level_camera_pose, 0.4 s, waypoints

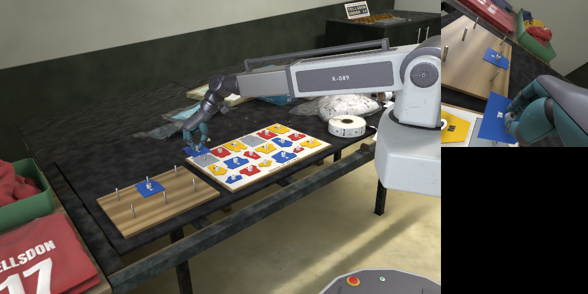R -133 582 1207, -1 100 0, -97 -1 -26, 7, tips 16 37 122, 23 60 122, 6 57 123, -8 29 67, -17 31 59. Base. Camera 662, -4 44 90, 100 8 0
R467645552499600500403499474007t500500500i500500500m500500500r500500500l500500500 B500500500

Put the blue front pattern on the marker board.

R472652557500600500404500473000t500507498i500498499m500495498r500500499l501500501
